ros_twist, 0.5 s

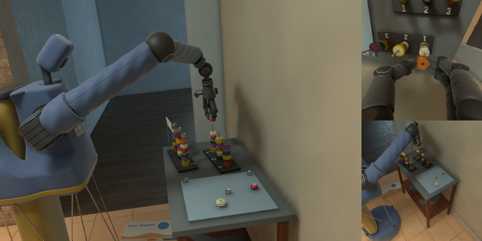R 819 203 232, 7 0 -100, -16 99 -2, 23, tips 0 -23 176, 15 23 178, -15 22 178. Base. Camera 556 -1370 736, 5 95 -31, 99 -8 -9

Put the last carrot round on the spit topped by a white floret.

twist: {linear: {x: -0.001, y: 0.013, z: -0.013}, angular: {x: 0.00, y: 0.00, z: 0.00}}
gripper: {position: 0.008}
thumb: {thumb_x: 0.000, thumb_y: 0.000, thumb_z: 0.000}
index: {index_x: 0.000, index_y: 0.000, index_z: 0.000}
middle: {middle_x: 0.000, middle_y: 0.000, middle_z: 0.000}
cmd_vel: {linear: {x: 0.000, y: 0.000}, angular: {z: 0.000}}
